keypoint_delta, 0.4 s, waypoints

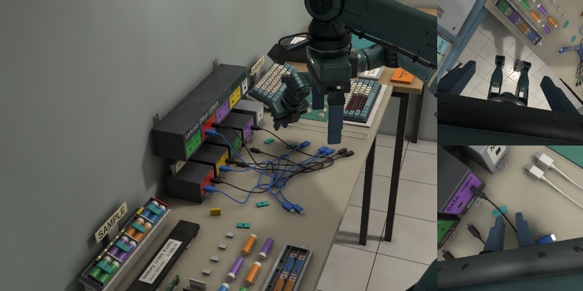R 135 845 1482, -21 86 46, 91 0 41, 20. L 149 450 800, 0 100 0, -6 0 100, 110. Base. Camera 915, -4 52 85, 100 7 0

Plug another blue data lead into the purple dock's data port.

R508503474556501528563501490 L500500500 B500500500
